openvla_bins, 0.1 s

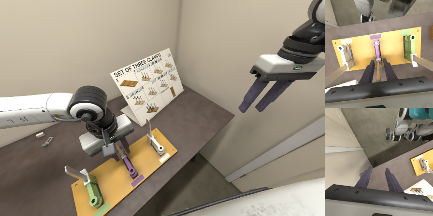R 301 -2 377, 0 69 72, -100 5 -6, 50. L -152 172 422, 0 70 72, -77 46 -44, 33. Base. Camera 1337, 0 -70 -72

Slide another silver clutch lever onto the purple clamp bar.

128 128 128 128 128 128 99 128 128 128 128 128 128 66 128 128 128
